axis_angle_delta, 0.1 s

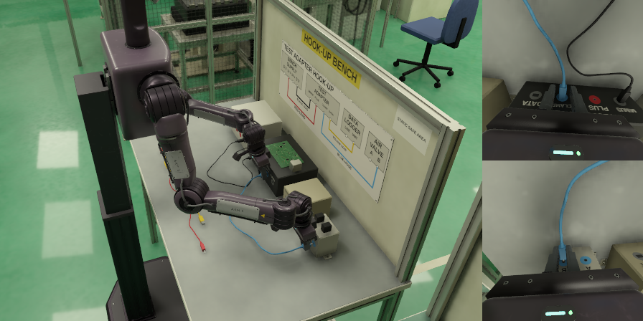R 456 -436 58, 21 0 -98, 0 100 0, 13. L 469 -39 58, 21 0 -98, 0 100 0, 29. Base. Camera -128 -1338 1237, 29 74 -61, 93 -36 0

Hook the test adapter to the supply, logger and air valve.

right position: 0.7 -0.1 0.0; rotation: -0.26 -0.93 0.26 0.3; gripper: 0.0
left position: 0.0 0.0 0.1; rotation: -0.51 0.82 -0.27 0.1
base: 0.0 0.0 0.0
